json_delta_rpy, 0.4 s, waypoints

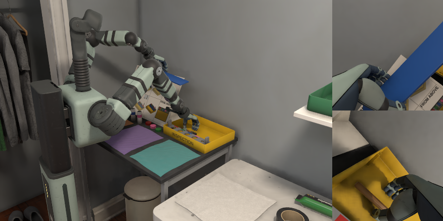R 600 -76 17, 2 -1 -100, 100 5 2, 42, tips 13 11 105, 18 66 105, 4 66 105, -10 66 102. L 543 124 303, 14 1 -99, -98 -10 -14, 57, tips 12 -5 105, 18 -74 106, 3 -75 105, -10 -74 101. Base. Camera -382 -1270 757, 53 76 -38, 82 -57 0

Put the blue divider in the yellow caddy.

{"right": {"position": {"x": 0.1, "y": -0.5, "z": 3.2}, "grip": 0.49, "thumb": {"thumb_x": -1.0, "thumb_y": 2.4, "thumb_z": 0.0}, "index": {"index_x": 0.1, "index_y": 0.3, "index_z": -0.1}, "middle": {"middle_x": 0.1, "middle_y": 0.2, "middle_z": -0.1}, "ring": {"ring_x": 0.0, "ring_y": 0.4, "ring_z": 0.0}}, "left": {"position": {"x": 0.0, "y": 0.5, "z": 0.1}, "rotation": {"roll": 0.1, "pitch": 0.9, "yaw": 0.1}, "grip": 0.53, "thumb": {"thumb_x": 0.9, "thumb_y": -21.8, "thumb_z": -2.0}, "index": {"index_x": -0.7, "index_y": 12.6, "index_z": -1.2}, "middle": {"middle_x": -0.7, "middle_y": 6.0, "middle_z": -0.8}, "ring": {"ring_x": -0.8, "ring_y": 3.6, "ring_z": 0.1}}, "base": {"forward": 0.8, "left": 0.0, "turn_left": 0.0}}
